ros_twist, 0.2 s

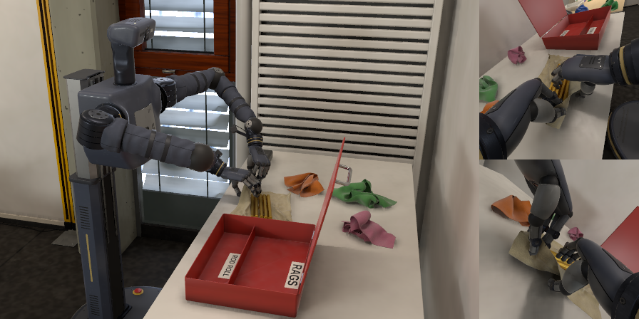R 438 189 829, 42 4 -91, 91 7 42, 50, tips 15 15 124, 21 79 126, 4 80 126, -12 80 122, -28 82 109. L 418 252 856, -20 -28 -94, -77 63 -2, 0, tips 15 -41 125, 21 -52 126, 4 -50 126, -13 -47 121, -27 -49 109. Base. Camera 1031 -1624 1747, -31 87 -38, 94 33 0

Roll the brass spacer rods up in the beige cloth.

right_twist: {linear: {x: 0.056, y: -0.004, z: -0.001}, angular: {x: 0.00, y: 0.00, z: 0.00}}
right_gripper: {position: 0.050}
right_thumb: {thumb_x: 0.000, thumb_y: 0.000, thumb_z: 0.000}
right_index: {index_x: 0.000, index_y: 0.000, index_z: 0.000}
right_middle: {middle_x: 0.000, middle_y: 0.000, middle_z: 0.000}
right_ring: {ring_x: 0.000, ring_y: 0.000, ring_z: 0.000}
right_little: {little_x: 0.000, little_y: 0.000, little_z: 0.000}
left_twist: {linear: {x: 0.000, y: 0.000, z: 0.000}, angular: {x: 0.00, y: 0.00, z: 0.00}}
left_gripper: {position: 0.000}
left_thumb: {thumb_x: 0.000, thumb_y: 0.000, thumb_z: 0.000}
left_index: {index_x: 0.000, index_y: 0.000, index_z: 0.000}
left_middle: {middle_x: 0.000, middle_y: 0.000, middle_z: 0.000}
left_ring: {ring_x: 0.000, ring_y: 0.000, ring_z: 0.000}
left_little: {little_x: 0.000, little_y: 0.000, little_z: 0.000}
cmd_vel: {linear: {x: 0.000, y: 0.000}, angular: {z: 0.00}}
